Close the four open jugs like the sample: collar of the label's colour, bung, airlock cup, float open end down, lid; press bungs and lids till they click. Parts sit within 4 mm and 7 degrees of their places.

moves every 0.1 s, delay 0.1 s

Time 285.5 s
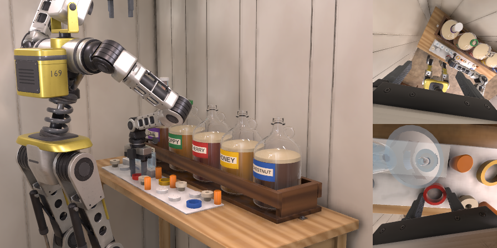C511 R451644732500600500577500436052e493568677 L431485791501600500576499435110e367458772

R507463493500501500500e515483493
R512456492e518478490
R516454491500502500500e518476488
R519453492
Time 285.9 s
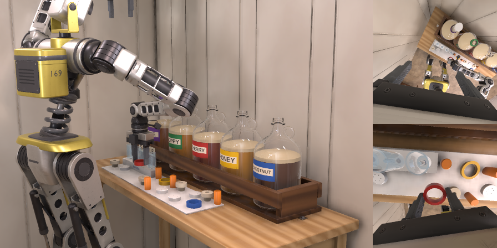C511 R454628729500600501576500435052e498562674 L431485791501600500576499435110e367458772

R522453493499502500500
R525454493499503500500
R527456494499503500500
R528457494500503500500
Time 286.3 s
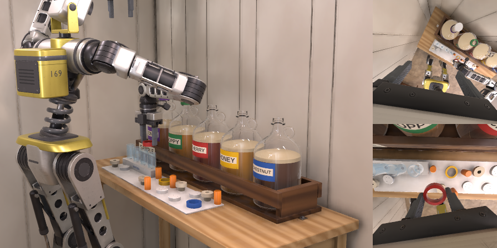C511 R464608726500600500573500432052e505550668 L431485791501600500576499435110e368458771

R529457495500503500500
R531459496500503500500
R533460496499503500500
R535462497499503500500
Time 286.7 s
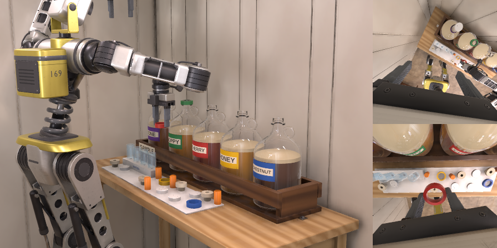C511 R478589724500600501570501429052e509540659 L431485791501600500576499435110e368458771

R537463498500503500500e503477486
R539466498500503500500
R541468499
R543472501500502499500
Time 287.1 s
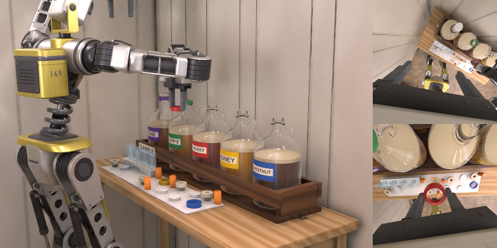C511 R494573723499600500567501426052e510530653 L431485791501600500576499435110e368458771

R546477503500503499500
R548484504500503499500
R547492505500502499500
R540499506500502499500
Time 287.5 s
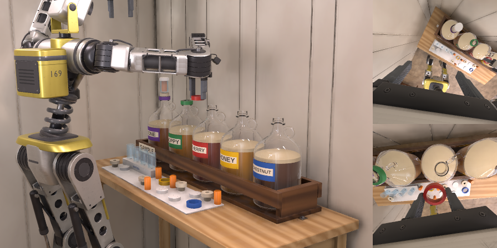C511 R514564724499600500564501423052e510527653 L431485791501600500576499435110e367458771

R530504506
R519505505500501499500
R508503502
hold
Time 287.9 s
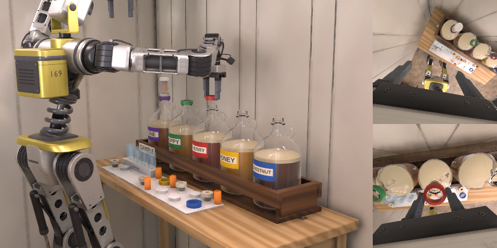C511 R526565726500600500563500422052e511527657 L431485791501600500576499435110e367458771

hold
hold
hold
R500509501
R499517501
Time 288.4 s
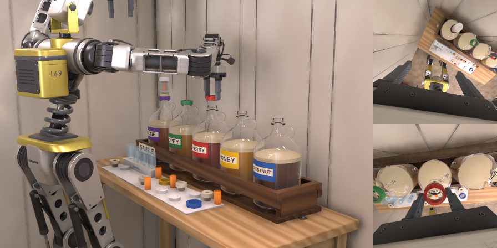C511 R526565726500600500563500422052e511527657 L431485791501600500576499435110e368458771

R499518500
R500514499
R500511500
R500509500
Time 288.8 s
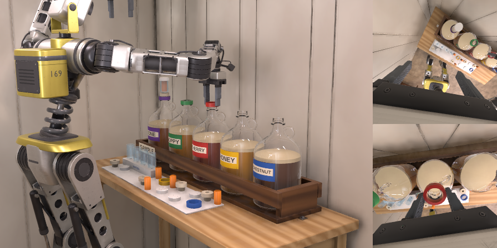C511 R526572726500600500563500422052e511529656 L431485791501600500576499435110e368458771

R500506500
hold
hold
R500500500500500500514
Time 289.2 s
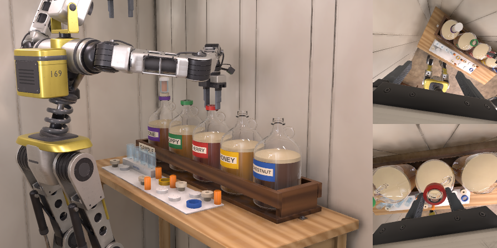C511 R526575726500600500563500422052e510530656 L431485791501600500576499435110e368458771

hold
hold
hold
R499495500
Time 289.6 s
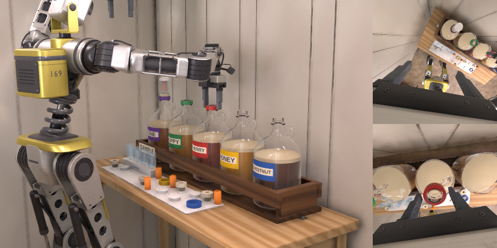C511 R526575726500600500563500422066e510530656 L431485791501600500576499435110e368458771

R498487499
R489485494500502500500
R474490486500505500500
R463501482500507500500e497495478
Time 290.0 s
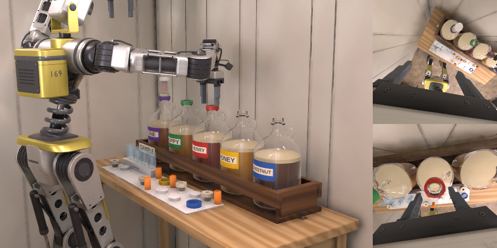C511 R522570724500600500561500421066e510529655 L431485791501600500576499435110e368458771

R459515484500508499500e496501477
R460526488501509499500e496505483
R463534492501510500500
R467539494501512500500
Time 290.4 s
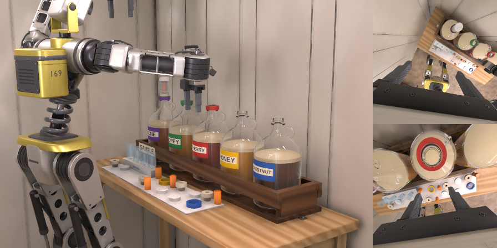C511 R505578718502600501550500414066e509529646 L431485791501600500576499435110e367458772

R470542496500512499500
R473543498500512499500
R475544499501512499500
R477545500501513499500
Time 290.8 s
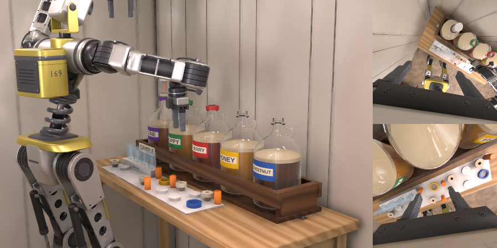C511 R492596716504600501534500406066e508535646 L431485791501600500576499435110e368458771

R479546500501513499500
R481547500501512498500
R483548500500511498500
R485547500500511499500e493523512
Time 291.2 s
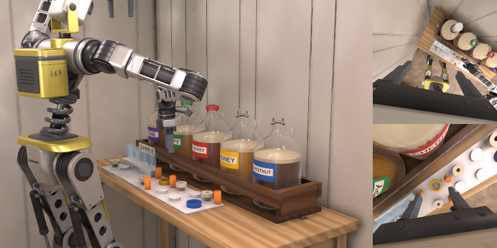C511 R483617716507600501515500401066e506545649 L431485791501600500576499435110e368458771

R488545499501510499500
R492539499501508499500
R495530498500507499500
R498519498500505499500
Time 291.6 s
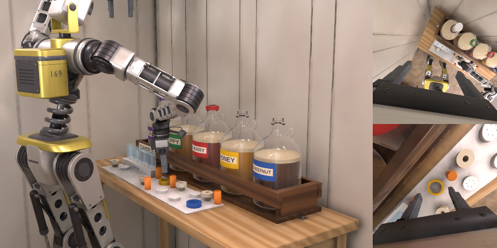C511 R478636716508600500501500400066e502555654 L431485791501600500576499435110e368458771

R499508499500503500500
hold
hold
R501510501
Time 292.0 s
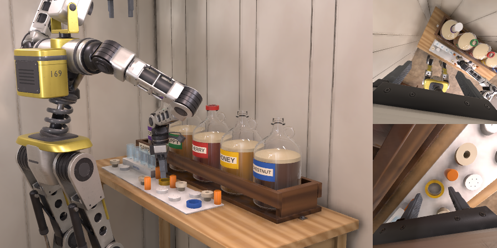C511 R478639715508600500497500400066e501558654 L431485791501600500576499435110e368458771

R502520501
R502519500
R501512500
R500506500
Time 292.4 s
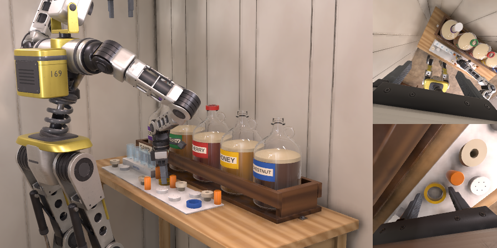C511 R479646716508600500497500400066e499561655 L431485791501600500576499435110e368458771

hold
hold
hold
R500500500500500500476
hold
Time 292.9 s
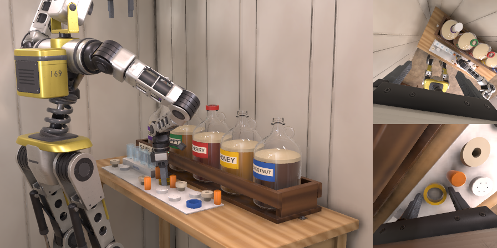C511 R479647716508600500497500400066e499561656 L431485791501600500576499435110e368458771

hold
hold
R500495500
R499485500
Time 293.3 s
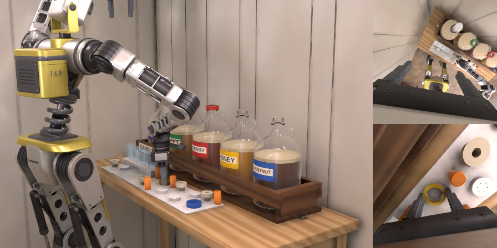C511 R479647716508600500497500400052e499561656 L431485791501600500576499435110e368458771

R497473502500499500500e506488499
R494463503e508485500
R495455502500498500500e509483498
R500451500500497500500
